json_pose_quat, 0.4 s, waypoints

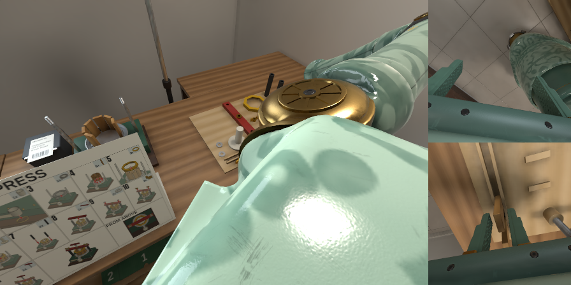R 25 -701 901, 0 0 -100, 81 -58 0, 26. L 154 336 781, -1 0 -100, 0 -100 0, 110. Base. Head -63 51. Camera 87 -68 1408, 29 -57 -77, -89 -46 0
{"right": {"position": [0.025, -0.701, 0.901], "rotation": [0.000, 0.889, 0.458, 0.000], "gripper": 0.026}, "left": {"position": [0.154, 0.336, 0.781], "rotation": [0.002, 1.000, 0.001, -0.003], "gripper": 0.110}, "base": [0.000, 0.000, 0.000], "head": [-1.098, 0.883]}

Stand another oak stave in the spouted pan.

{"right": {"rotation": [0.000, 0.887, 0.463, -0.001], "gripper": 0.000}, "left": {"position": [0.154, 0.337, 0.782], "rotation": [0.000, 1.000, 0.000, 0.000]}, "base": [0.000, 0.001, 0.000]}
